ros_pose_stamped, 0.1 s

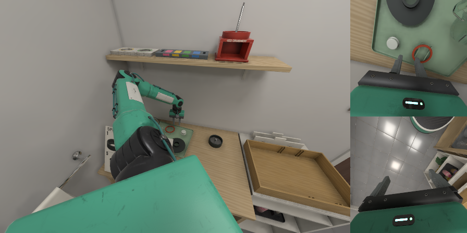R 441 -371 219, 0 0 -100, 0 100 0, 110. L 355 734 107, 0 0 -100, -86 51 1, 34. Base. Head 68 39. Camera 84 81 749, 28 72 -63, 93 -37 0
right_pose: {position: {x: 0.4414, y: -0.3710, z: 0.2187}, orientation: {x: 0.000, y: -1.000, z: 0.000, w: 0.001}}
right_gripper: {position: 0.1100}
left_pose: {position: {x: 0.3554, y: 0.7339, z: 0.1065}, orientation: {x: 0.497, y: -0.868, z: -0.003, w: 0.001}}
left_gripper: {position: 0.0343}
base: {forward: 0.0000, left: 0.0000, turn_left: 0.000}
head: {pan: 1.194, tilt: 0.679}

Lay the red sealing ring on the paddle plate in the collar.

right_pose: {position: {x: 0.4415, y: -0.3712, z: 0.2186}, orientation: {x: 0.000, y: -1.000, z: 0.000, w: 0.001}}
left_pose: {position: {x: 0.3276, y: 0.7600, z: 0.1022}, orientation: {x: 0.504, y: -0.863, z: -0.003, w: 0.002}}
